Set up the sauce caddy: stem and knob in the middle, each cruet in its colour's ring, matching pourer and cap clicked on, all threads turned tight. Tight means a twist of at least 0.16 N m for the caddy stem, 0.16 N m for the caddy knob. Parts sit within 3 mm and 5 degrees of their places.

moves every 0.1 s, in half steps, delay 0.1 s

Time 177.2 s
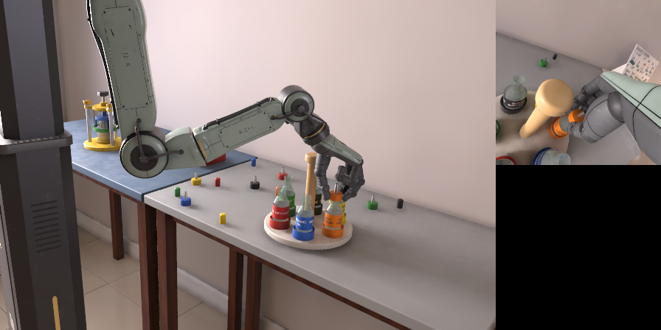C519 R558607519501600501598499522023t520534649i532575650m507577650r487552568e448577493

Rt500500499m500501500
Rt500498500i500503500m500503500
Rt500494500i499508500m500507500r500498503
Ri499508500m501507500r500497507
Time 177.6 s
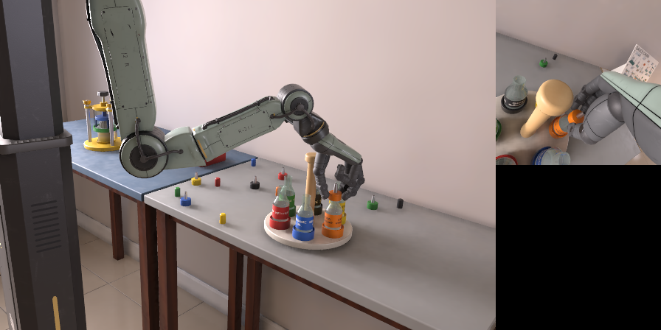C519 R558607519501600501598499522027t520532648i532578650m507579649r487552568e448577493

Rt500497500i499505500r500497508
R500488500i500501500m501500500r500499507
R500464500r500499505
R502448502
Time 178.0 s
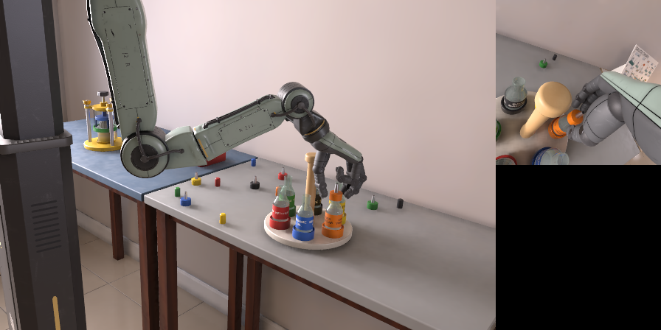C519 R558605519501600501598499522037t520528648i531584650m508584649r487549577e448577494

R505452507r500500502
R519462524t500499500i500501500m500502500
R540470555
R559486581498502502500
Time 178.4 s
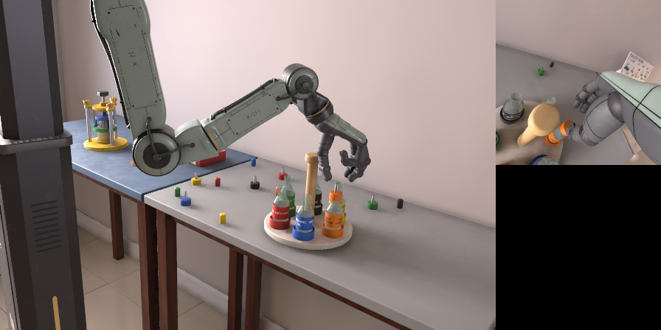C519 R561595523501600501598498522038t520527648i531584650m508585649r487549579e454576495

R574512595498506502500
R578534597500510500500
R572550591500510500500
R563558585500508498500
